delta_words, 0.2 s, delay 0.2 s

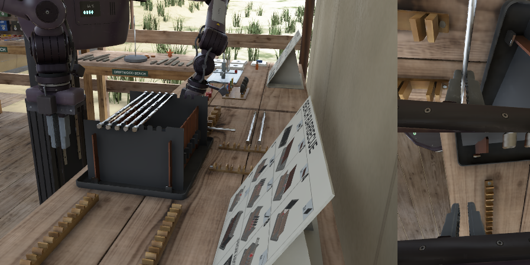R -299 315 787, 0 100 0, 98 0 -21, 12. L -33 415 1223, -25 97 0, -21 -6 -98, 7. Base. Camera 457, 1 34 94, 100 -2 0

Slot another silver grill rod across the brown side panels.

R right 0 tipaway 0 L left 3 up 90 near 11 tipaway 1 cw 4 close 7 B500500500
